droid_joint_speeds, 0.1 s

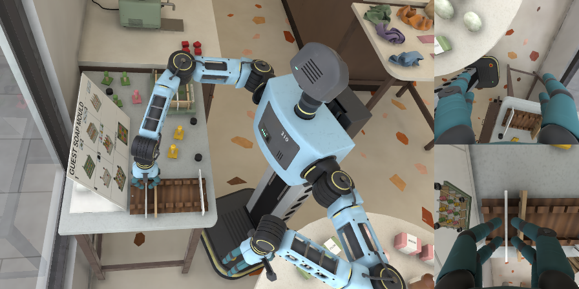R joints 97 25 -109 81 -81 75 71, 527 -104 937, -1 -1 -100, -95 30 1, 14, tips 19 -15 131, 19 15 131, -19 15 131, -19 -15 131. L joints 95 84 -82 133 -81 99 46, 345 298 1049, 0 0 -100, 100 -5 0, 112, tips 19 66 131, 19 -66 131, -19 -66 131, -19 66 131. Torso joints 724. Base. Camera 691 454 2031, -35 -46 -81, -90 41 16

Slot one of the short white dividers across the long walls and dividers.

[0.00, -0.01, 0.00, -0.01, 0.00, 0.00, 0.00, 0.88, 0.000, 0.000, 0.000, 0.000, 0.000, 0.000, 0.000, 0.000, 0.000, 0.000, 0.000, 0.000, 0.00, 0.01, 0.00, 0.00, 0.00, 0.00, -0.01, 0.00, 0.000, 0.000, 0.000, 0.000, 0.000, 0.000, 0.000, 0.000, 0.000, 0.000, 0.000, 0.000, 0.000, 0.000, 0.000, 0.00]
